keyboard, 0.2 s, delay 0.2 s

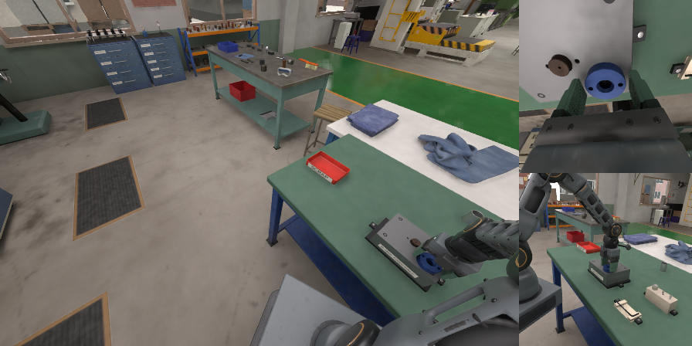R 543 589 166, 0 100 0, 57 0 -82, 69. Base. Camera 684, 0 73 68, 100 0 0

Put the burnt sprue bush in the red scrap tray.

> r13 w15 q5
